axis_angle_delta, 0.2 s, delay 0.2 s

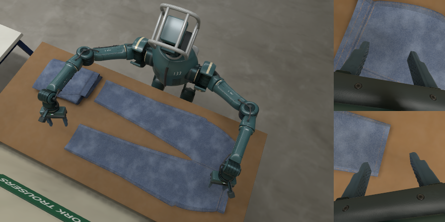R 645 -436 189, 45 2 -89, 44 -88 20, 66. L 591 487 168, 41 7 -91, 23 -97 3, 66. Base. Camera 633 221 1181, -29 -13 -95, -41 91 0

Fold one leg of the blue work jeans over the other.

right position: 3.3 1.5 -2.5; rotation: 0.39 -0.44 -0.81 16.1
left position: 3.0 2.9 -1.2; rotation: 0.26 -0.93 -0.26 9.6
base: 0.0 0.0 0.0
